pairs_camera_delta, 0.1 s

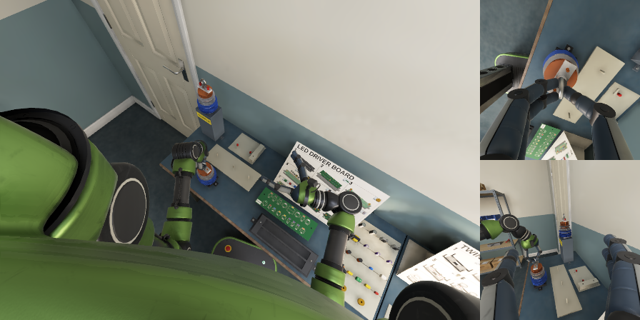R 140 26 693, -62 -69 36, 78 -55 29, 126, tips 0 -75 146, 12 74 147, -12 74 147. L -174 17 937, 0 46 89, 28 -85 45, 2, tips 0 11 145, 12 -9 147, -12 -8 145. Camera 1025, 0 -46 -89

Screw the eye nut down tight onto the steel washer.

R: position x=+0 y=+0 z=+0 thumb thumb_x=+0 thumb_y=+0 thumb_z=+0 index index_x=+0 index_y=+0 index_z=+0 middle middle_x=+0 middle_y=+0 middle_z=+0 | L: position x=+0 y=+1 z=-1 rotation rx=-1.1 ry=+5.1 rz=+10.9 grip=-2 thumb thumb_x=+0 thumb_y=-1 thumb_z=+0 index index_x=+0 index_y=+2 index_z=-1 middle middle_x=+0 middle_y=+1 middle_z=+0
